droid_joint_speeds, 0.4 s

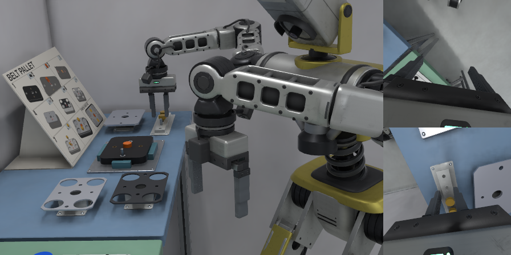R joints 77 136 -82 110 -81 86 -75, 103 -585 905, 0 0 -100, 76 -65 0, 30. L joints 104 35 -88 99 -77 98 -115, 437 129 982, 0 0 -100, 0 100 0, 110. Torso joints 329. Base. Camera 919 752 1373, -54 -78 -32, -81 59 -5

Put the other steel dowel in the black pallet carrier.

[0.01, -0.01, -0.13, 0.01, -0.05, -0.12, 0.00, 0.72, 0.00, 0.00, 0.00, 0.00, 0.00, 0.00, 0.00, 0.00, 0.000, 0.000, 0.000, 0.000]
